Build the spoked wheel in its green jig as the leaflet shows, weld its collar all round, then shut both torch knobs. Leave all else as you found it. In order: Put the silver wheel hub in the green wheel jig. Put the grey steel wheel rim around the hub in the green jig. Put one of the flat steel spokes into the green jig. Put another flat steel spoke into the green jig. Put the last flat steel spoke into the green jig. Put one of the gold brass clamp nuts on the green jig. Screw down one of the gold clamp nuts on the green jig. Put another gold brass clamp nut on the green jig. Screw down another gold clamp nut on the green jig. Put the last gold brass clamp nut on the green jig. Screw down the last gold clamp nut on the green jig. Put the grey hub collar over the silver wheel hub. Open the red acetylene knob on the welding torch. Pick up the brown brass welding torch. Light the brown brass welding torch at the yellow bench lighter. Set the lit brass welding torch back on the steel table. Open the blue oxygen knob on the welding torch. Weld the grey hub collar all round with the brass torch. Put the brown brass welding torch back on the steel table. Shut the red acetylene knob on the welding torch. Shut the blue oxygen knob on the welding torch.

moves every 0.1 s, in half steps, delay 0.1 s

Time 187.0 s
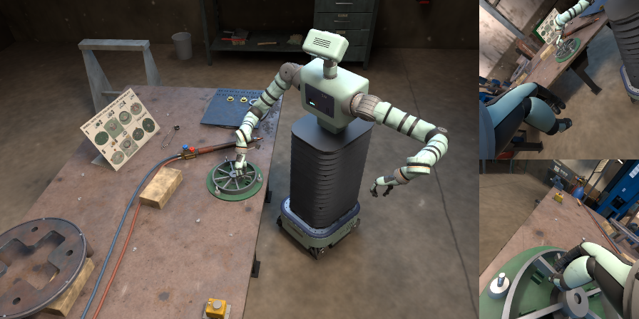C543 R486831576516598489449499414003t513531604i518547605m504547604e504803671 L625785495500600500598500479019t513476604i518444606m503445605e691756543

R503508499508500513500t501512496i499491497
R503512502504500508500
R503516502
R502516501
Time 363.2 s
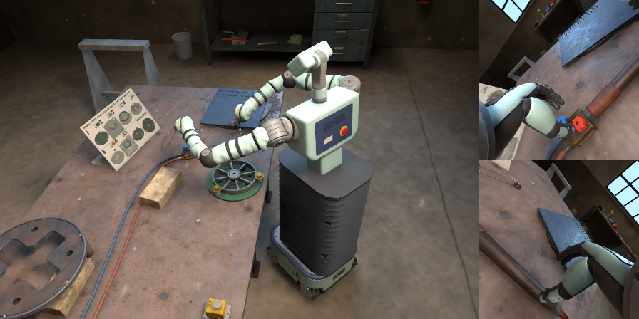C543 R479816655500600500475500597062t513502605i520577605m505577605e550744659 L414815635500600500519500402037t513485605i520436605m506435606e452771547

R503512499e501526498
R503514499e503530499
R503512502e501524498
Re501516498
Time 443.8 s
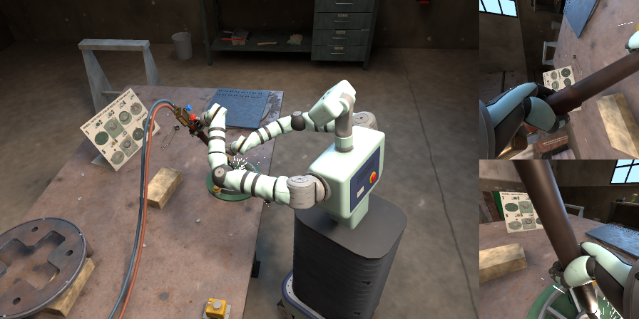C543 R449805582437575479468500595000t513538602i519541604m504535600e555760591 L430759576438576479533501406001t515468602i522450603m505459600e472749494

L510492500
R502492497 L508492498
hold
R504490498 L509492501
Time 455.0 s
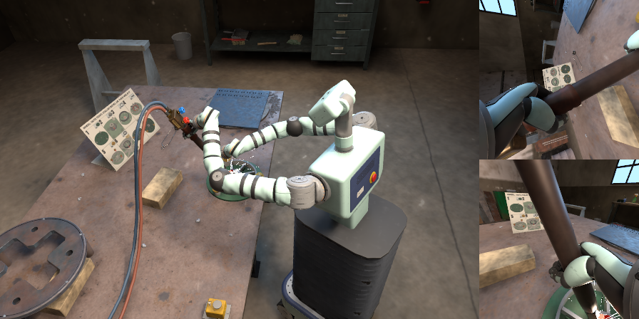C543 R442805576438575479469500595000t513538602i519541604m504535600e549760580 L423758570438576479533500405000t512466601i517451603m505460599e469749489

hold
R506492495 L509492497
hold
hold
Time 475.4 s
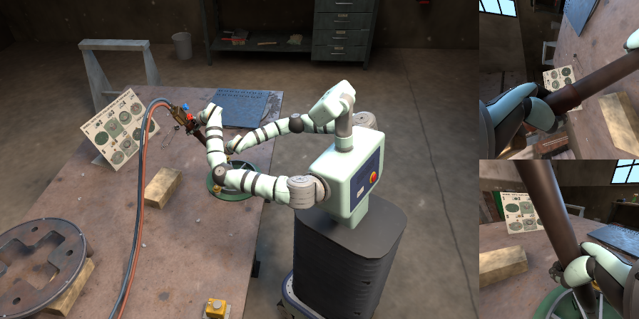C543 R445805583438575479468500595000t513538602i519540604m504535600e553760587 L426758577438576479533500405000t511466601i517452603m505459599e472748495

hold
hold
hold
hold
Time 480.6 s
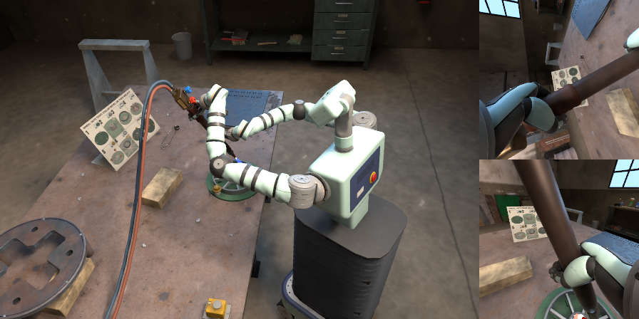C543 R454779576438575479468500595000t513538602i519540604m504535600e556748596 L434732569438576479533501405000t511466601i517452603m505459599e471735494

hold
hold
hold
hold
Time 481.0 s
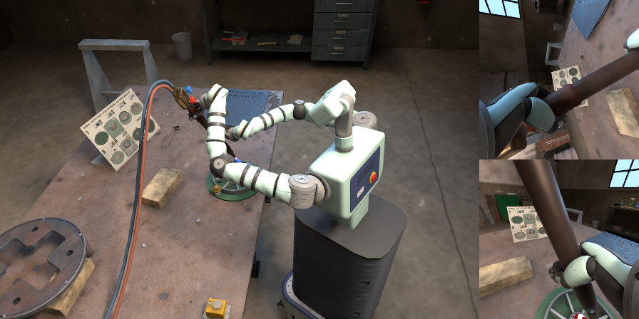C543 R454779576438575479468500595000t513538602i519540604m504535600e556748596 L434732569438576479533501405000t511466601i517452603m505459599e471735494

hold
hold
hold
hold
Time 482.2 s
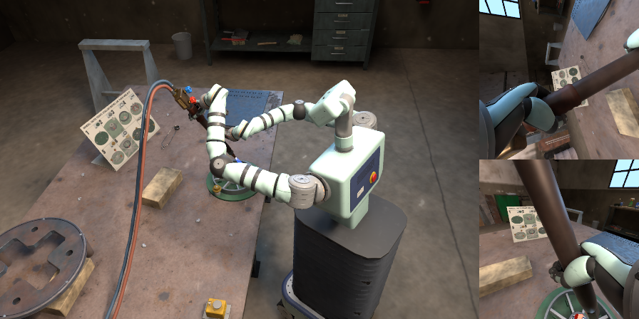C543 R454779576438575479468500595000t513538602i519540604m504535600e556748596 L434732569438576479533501405000t511466601i517452603m505459599e471735494

hold
hold
hold
hold
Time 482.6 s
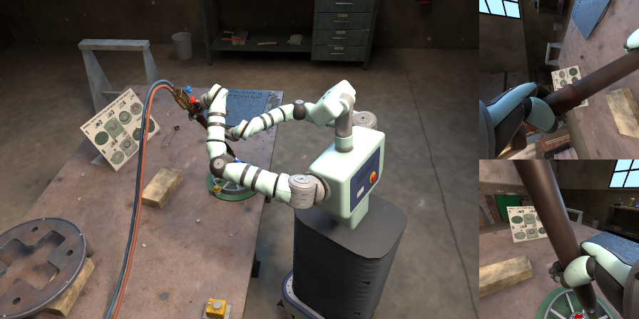C543 R454779576438575479468500595000t513538602i519540604m504535600e556748596 L434732569438576479533501405000t511466601i517452603m505459599e471735494

hold
hold
Lt500481491i500513495
hold
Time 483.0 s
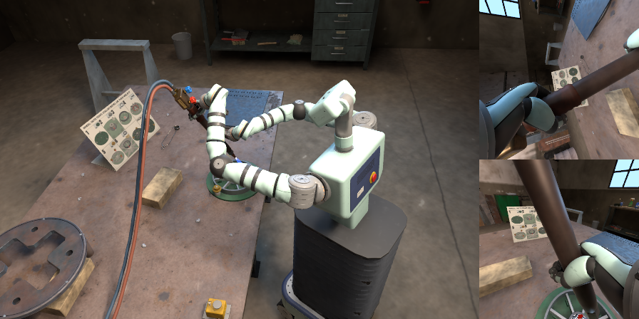C543 R454779576438575479468500595000t513538602i519540604m504535600e556748596 L434732569438576479533501405000t511466601i517452603m505459599e471735494

hold
hold
hold
hold
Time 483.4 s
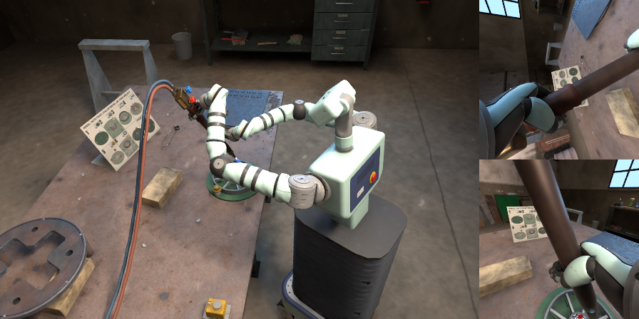C543 R454779576438575479468500595000t513538602i519540604m504535600e556748596 L434732569438576479533501405000t511466601i518452603m505459600e471735494

hold
hold
hold
hold
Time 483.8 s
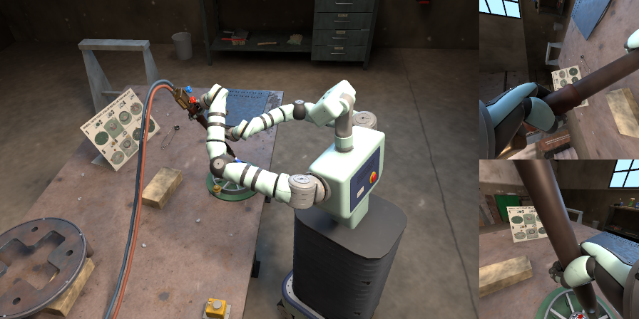C543 R454779576438575479468500595000t513538602i519540604m504535600e556748596 L434732569438576479533501405000t511466601i518452603m505459600e471735494

hold
hold
hold
hold
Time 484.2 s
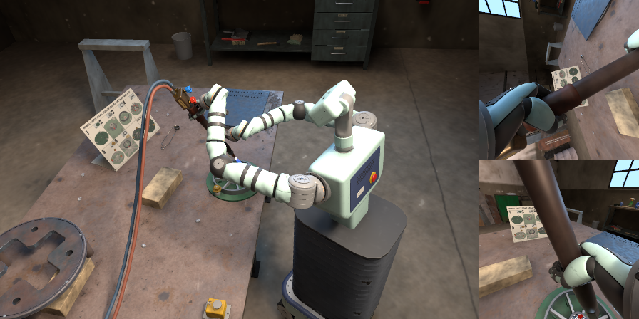C543 R454779576438575479468500595000t513538602i519540604m504535600e556748596 L434732569438576479533501405000t511466601i518452603m505459600e471735494

hold
hold
hold
hold
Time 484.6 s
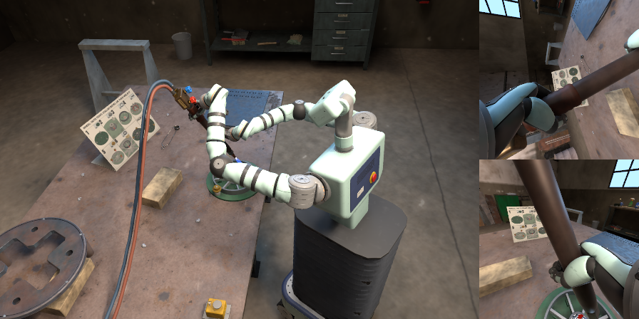C543 R454779576438575479468500595000t513538602i519540604m504535600e556748596 L434732569438576479533501405000t511466601i518452603m505459600e471735494

hold
hold
hold
hold
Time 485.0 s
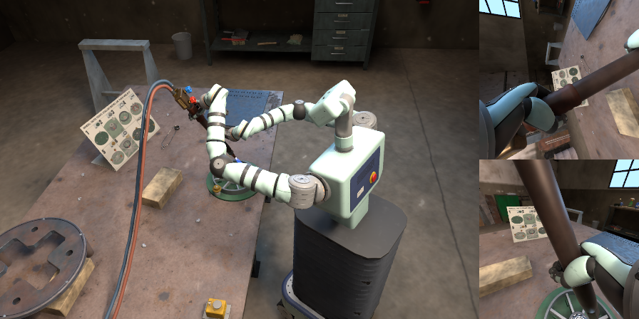C543 R454779576438575479468500595000t513538602i519540604m504535600e556748596 L434732569438576479533501405000t511466601i518452603m505459600e471735494

R512500493504500491500e494490491 L507512493500502493500
R520512489506498485500 L504534483502504487500
R522516486507498483500 L499544477503502485500
R523516484507498483500 L497548476504500483500
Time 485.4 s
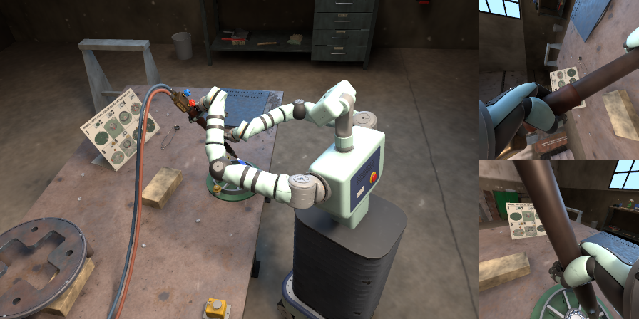C543 R456782575442579481468500595000t513538602i519540604m504535600e556748595 L434738567442580481532500405000t511466601i518452603m505459600e469740489

R525516485507496483500 L500550476504500483500
R523516487505496482500 L500550476503500485500
R523516487505498482500 L501550477503500485500
R522514486508498481500 L501552474503498485500
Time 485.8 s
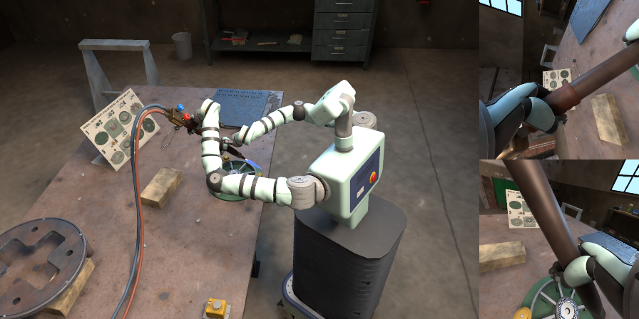C543 R461789572452586483466500594000t513538602i519540604m504535600e555749594 L431750562452586484533500406000t511466601i518452603m505459600e467747482

R520514485508498481500 L502552475503500485500
R520514485507498483500 L502554475503500485500
R520514485507496483500 L502554475505500486500t501482491
R519512486507496483500 L502554475505500486500
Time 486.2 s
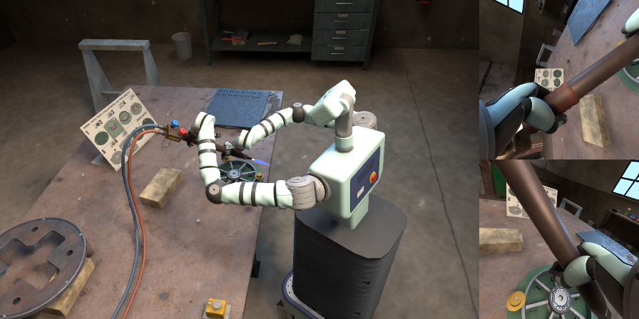C543 R465794569462591486465500594000t513538602i519540604m504535600e554750592 L430763556463592487535500406000t511466601i518452603m505459600e466755474

R517512485507498483500 L504552476505500486500
R515510486506498485500 L506544480503500488500
R511502491 L508524488500500493500
hold
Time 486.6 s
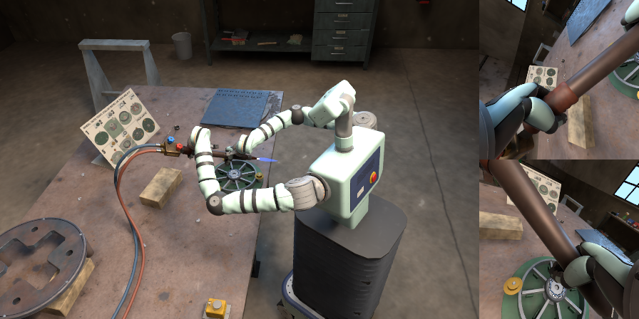C543 R468799567471595489464500593000t513538602i519540604m504535600e553751590 L429775552472596490536501407000t511466601i518452603m505459600e467761469

hold
R503490499
hold
hold
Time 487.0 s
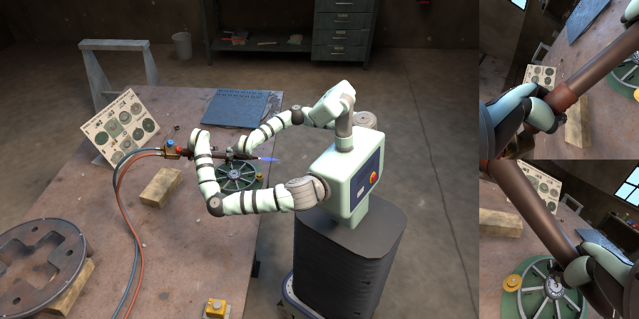C543 R468799567472595489464500593000t513538602i519540604m504535600e552751590 L429775552473596490536500407000t511465601i518452602m505459600e467761469

B503498499
B510493496
B519486492
R502496508499500497500 B528480489
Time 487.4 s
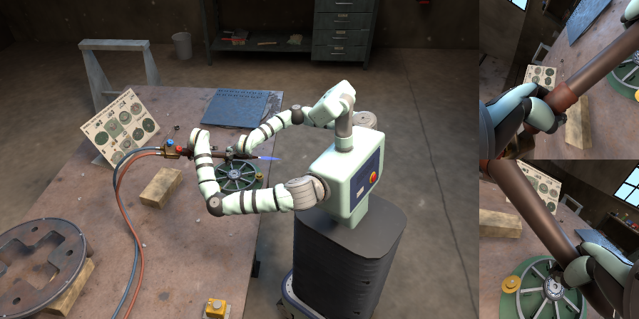C543 R468798570472595490465499594000t513538602i519540604m504535600e553751596 L428775555473596491535501406000t511466601i518453602m505459600e465761476

Lt502482492 B535474486
B541469484
R503490499501498498500 B546466482
B549464480
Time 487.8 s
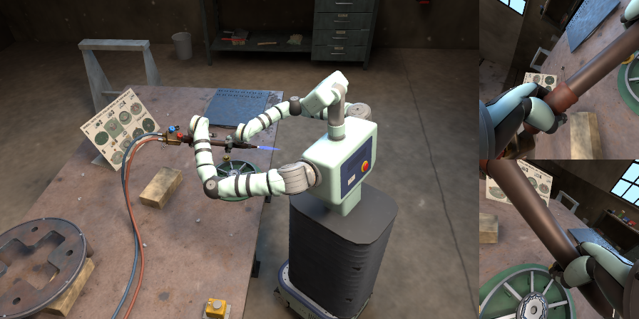C543 R467799597472596491469500595000t513538602i519540604m504535600e553751619 L427776584472596491531500405000t511466601i518453602m505459600e460761504

R503490495 B551462479
B551462480
B550463480
B547465481
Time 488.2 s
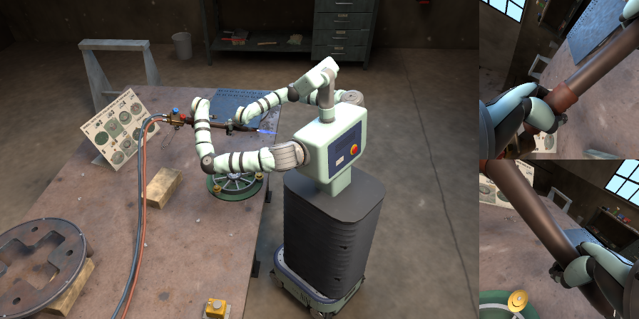C543 R468799633472596492475500597000t513538602i519540604m504535600e555750649 L427776622472596493525500403000t512466601i518453602m505459600e455761539

B542469483
Lt504479489i500510497 B536474486
B528479489
B520485492
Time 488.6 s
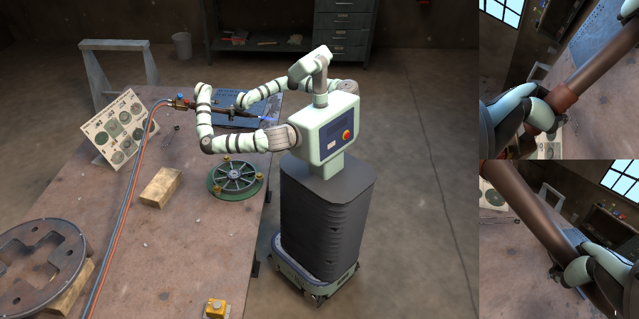C543 R470798661471596493480501598000t513538602i519540604m504535600e558750671 L428776651471596494520500402000t513466601i518453603m505459599e453761564

B511492495
hold
hold
hold
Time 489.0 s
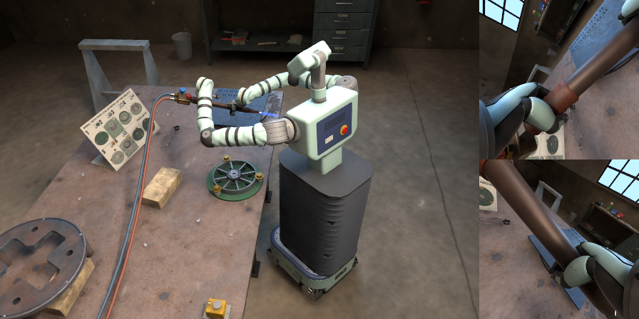C543 R472798667471595494481501598000t513538602i519540604m504535600e559750674 L430776658471596495519500402000t513466601i519452603m505460599e453761569

hold
hold
hold
hold
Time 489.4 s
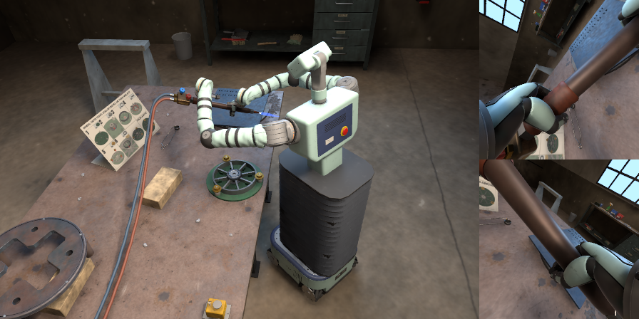C543 R471798666471596494481500598000t513538602i519540604m504535600e559750674 L429776658471596495519500402000t513466601i519452603m505460599e453761570

hold
hold
L513488502
hold
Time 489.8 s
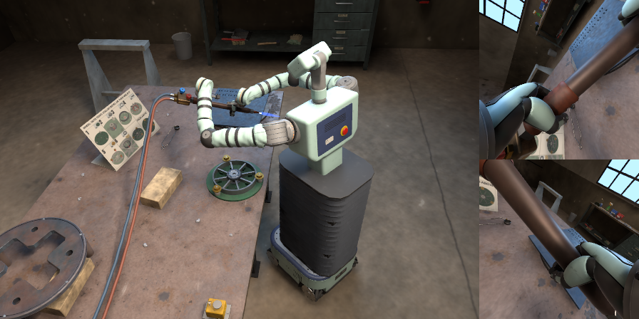C543 R471798666471596494481500598000t513538602i519540604m504535600e559750674 L429776657471596495519500402000t513466601i519452603m505460599e453761569

R503498492502498497500 L513494499498502499500
R505504482503498492500 L512510489499500494500
R507514468505496489500 L512526475500498493500
R506522458505496489500 L509542462501498491500
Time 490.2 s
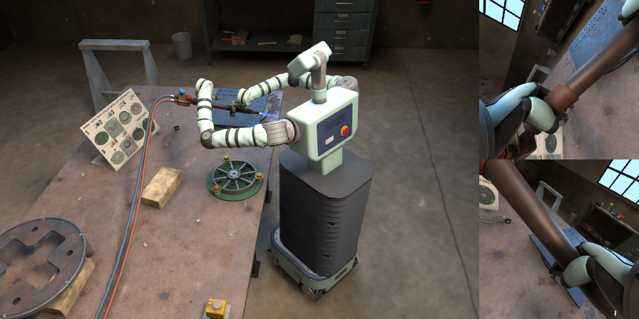C543 R472800664474596494480500598000t513538602i519540604m504535600e557751672 L429779655474596495520500402000t513466601i519452603m505460599e452764565

R509530455505498486500 L508556457501500488500
R509538458504498483500 L509570458502500487500
R508544464504496483500 L509580462502500487500
R506548473506496485500 L509586472502500487500
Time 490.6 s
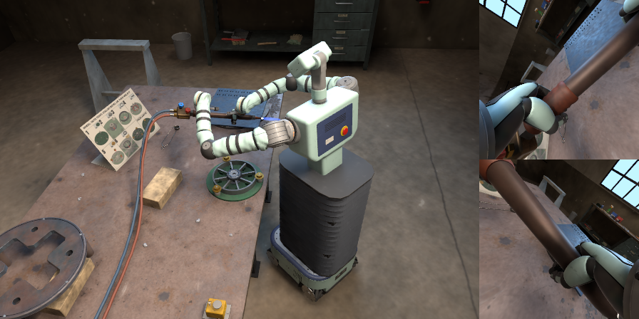C543 R474809656483598496478500598000t513538602i519540604m504535600e554756666 L429794646483598497522500402000t513466600i519452603m505459599e454772554

R508550481506498485500 L511588481502500487500
R507552490504498483500 L512590489502500487500
R505552496504496483500 L512590493503500488500
R504552498505496486500 L512588496502500489500
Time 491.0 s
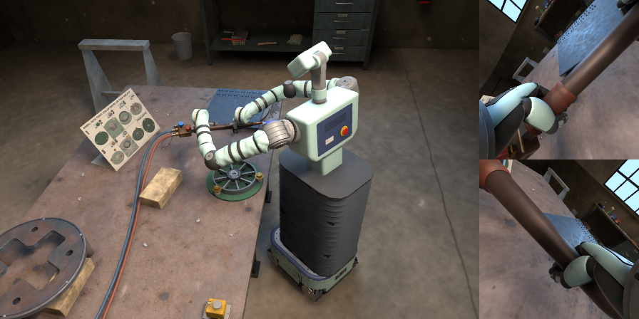C543 R475822653494600498477500597000t513538602i519540604m504535600e551762659 L429816643494600498523500403000t513466600i519452603m505459599e458782551

R504552498505498489500 L514582497501500491500
R504548498503498492500 L513564499
R504544498 L512546501
R504536498 L512532501
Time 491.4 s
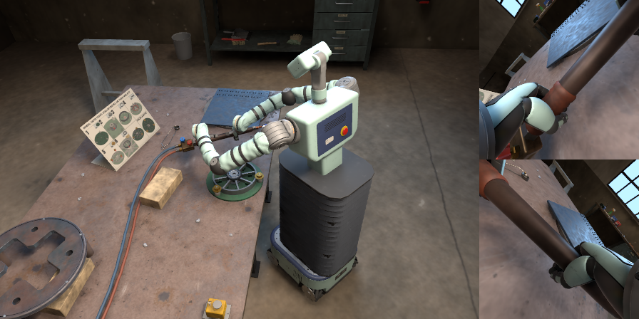C543 R475835653500600500476500597000t513538602i519540604m504535600e550769652 L430834642501600500524499403000t513466600i519452603m505459599e462789552

R503528495 L510526500
R502520497 L510518500
R502512497t498511495i497489494m500497498 L511518498502502501500t502487495i499507498m500501500
Rt500502499i500498499m500499499 Lt500498499i500501500m500501500
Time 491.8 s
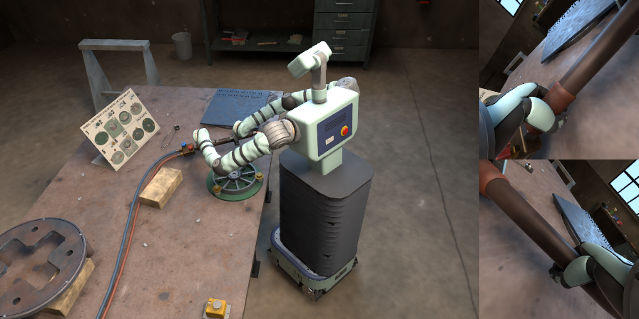C543 R475842653500600500476500597000t513538602i519540604m504535600e550772648 L430842642501600500524500403000t513466600i519452603m505459599e464792553

Rt500499500i500501500m500501500 L510494500t500501500i500499500m500499500
Rt500498500i500501500m500502500 Lt500501500i500498500m500498500
Rt500499500 Lt500498500i500501500m500499500
Rt500499500i499500499m500502500 Lt501498499i500501499
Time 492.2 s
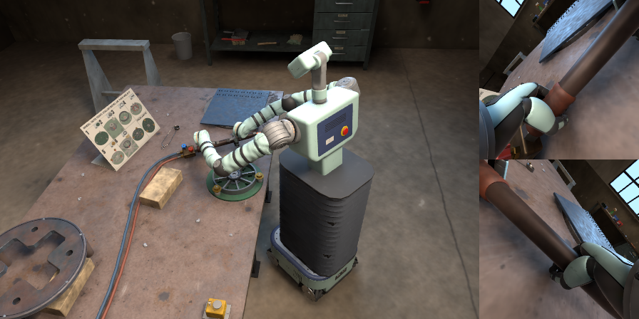C543 R475842653500600500476500597000t513537602i520543605m504535600e550772648 L431843643501600500523500403005t512470602i519449603m505457601e464792553

Rt499495501i500504500m500507502 Lt501500499i500497500m500498499
Rt499484502i501513500m501517504 Lt501507501i501491501m500487502
Rt499487502i500510500m501513504 Lm500487503
Rt499482501i500515499m501515503 Lt501515502i501484502m500481502
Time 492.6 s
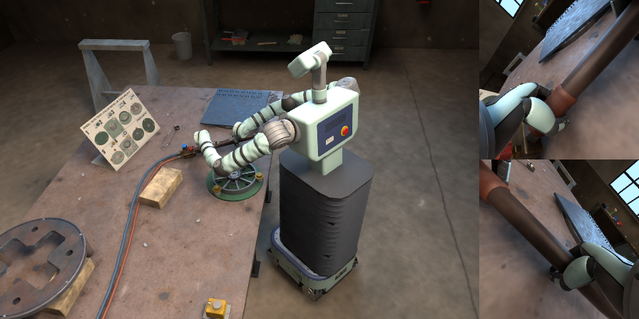C543 R475842653501600501475500597008t513527603i520551605m505545602e550772647 L431843642500600500523500403015t512474602i519445603m505447603e464792553

Rt499489501i499508500m501507502 Lt501510502i501489502m500489501
Rt500486500i500508501m500512501 Lt501515501i500486501m500486500
Rt500487499i500508501m500515500 L503498499t500512501i500488500m500489501
Rt500491500i501510501m500515500 Lt499508500i500494499m500494500
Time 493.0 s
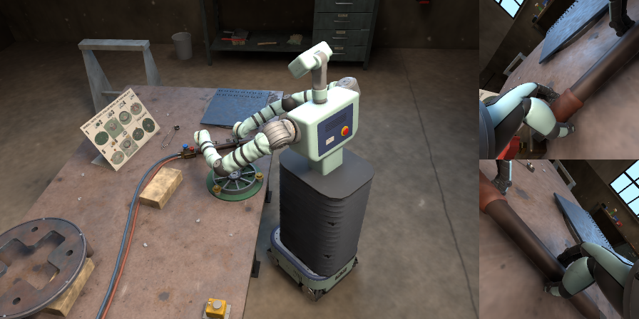C543 R475842653501600501475500597040t512510604i520563605m505562605e550772647 L431842642500600500523500403050t513491604i520428606m505428605e464792553

Rt500498500m500509500 Li500499500
Lm500501500
Lm500501501
Li500501500
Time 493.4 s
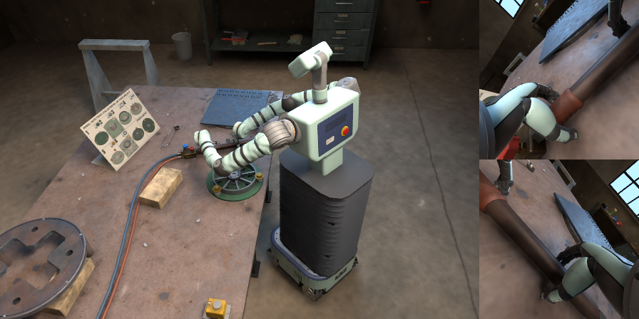C543 R475842653501600500475500597051t512507604i520570606m506571605e550772647 L431842643500600500523500403055t513494604i520426605m505427605e464792553

Li500501500
R503498502
hold
R503496499
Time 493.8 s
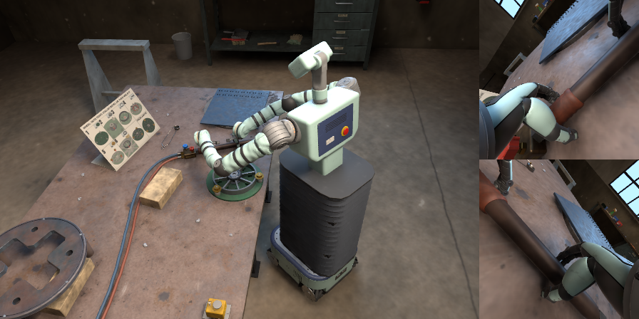C543 R475842653501600500475500597050t512507604i520570606m506571605e550772647 L431842643500600501523501403055t512494604i520427605m505427605e464792553

hold
Ri500500499
hold
R503484499 L501484498
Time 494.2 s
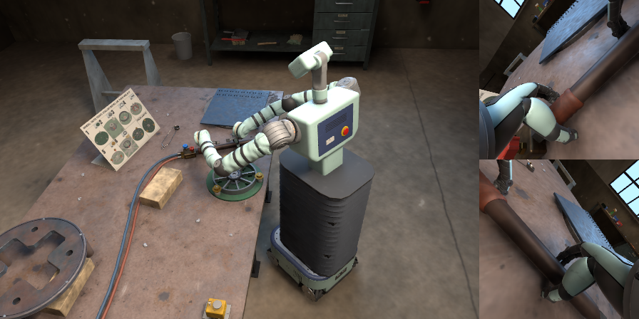C543 R475842653501600500475500597050t512508604i520570605m505571605e549772647 L431842643500600501523501403055t512494604i520427605m505427605e464792553

R503468499 L501466498
R504454501e497472522 L503444499e491486499
R504444501 L506430499
R506442499i500500501 L504438501500488500500
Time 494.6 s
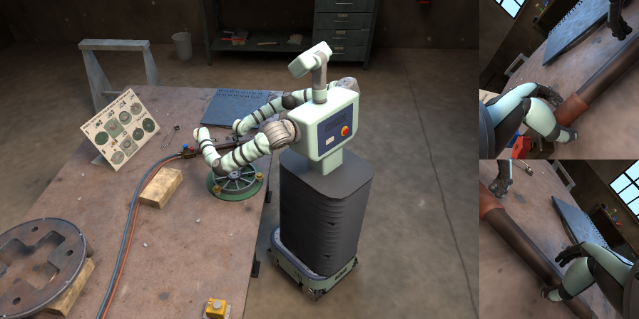C543 R475834653500600501475500597050t512508604i520570605m505571605e549767652 L431832642500600500523500403054t512494604i520427605m505428606e462789551

R504446501 L503458499500472500500t500498500i500501500m500502500
R503452499 L503470499498466499500t500494500i500504500m500505500
R503460499e496474507 L503476499498464499500
R503468499e494470505 L501476498500462500500t500495500i500504500m500505500
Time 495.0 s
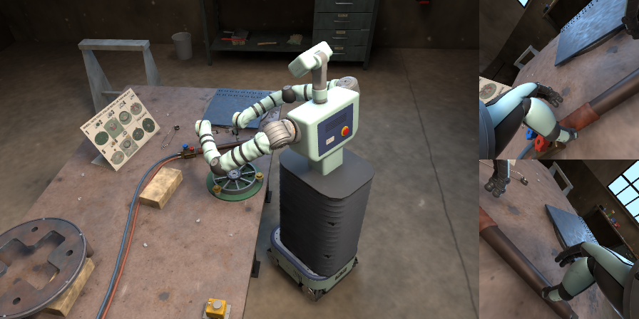C543 R475825653501600500475500597050t512508604i520571606m505571605e549761656 L431825642500600500543500410049t513491604i520429605m505430606e461787551

R503472499e493474503 L501474498500462500500t500496500i500505500m500504500
R503482499 L498476499499464502500t500499500i500501500m500502499
R504490501 L495476497499464502500t501490499i499505500m500506499
L493478496500464500500t500501500i500501500m500501500
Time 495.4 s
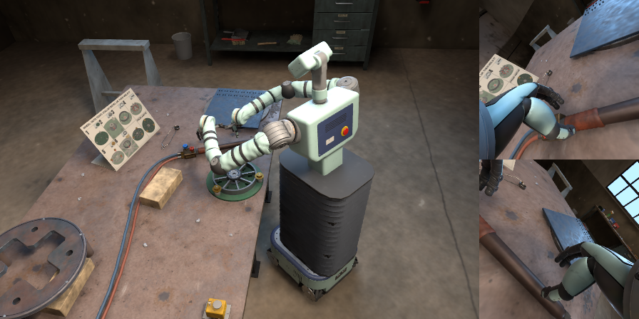C543 R475820653501600501475500597050t512508604i520570606m505571605e549758657 L430821642500600500567500426041t513487604i520433606m505435605e461788553

L492478494500464500500t500492499i500505499m500505499
L490480493499464502500t500503501i500501500m500498501
L488484492499464502500t500502500m500498500
L486486493500462500500i500499500
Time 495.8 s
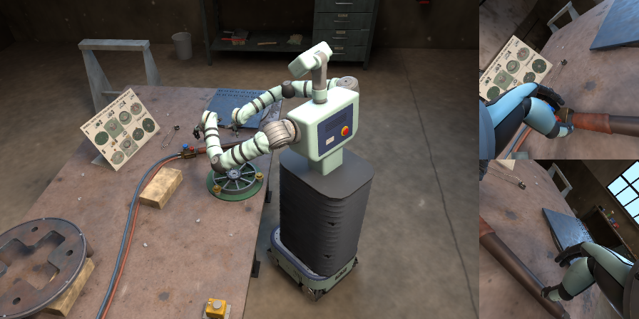C543 R475820653501600500475500597050t512508604i520570606m505571605e549758657 L427817641500600500585500447034t513483604i520437605m505437605e462788557

L486488493500462500500i500499500
L487490491499464502500
L485490490499464502500
L485492490500464500500
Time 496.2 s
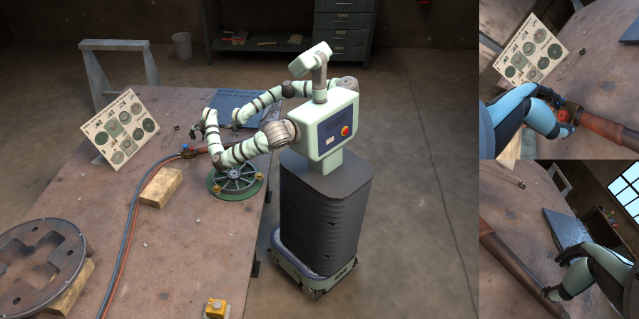C543 R475820653501600500475500597050t512508604i520570606m505571605e549758657 L423815639501600500596499474038t513486604i520436605m505435605e463789562

L482494490499464502500
L484492492499464502500
L485492490499464502500
L485492490499464502500
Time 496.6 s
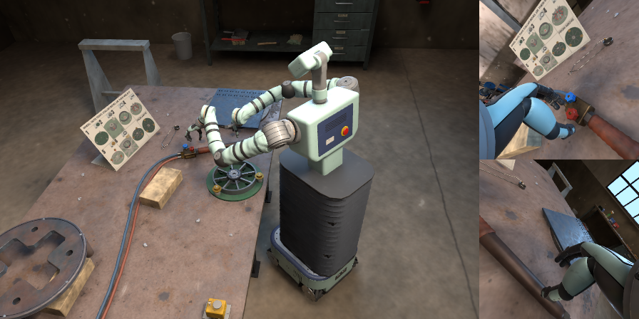C543 R475820653501600500475500597050t512508604i520570606m505571605e549758657 L418815636501600500600499505038t513486604i520435605m505435605e465789569

L485492490500462500500
L485494490499464502500
L484494492499466502500
L485498490499474502500
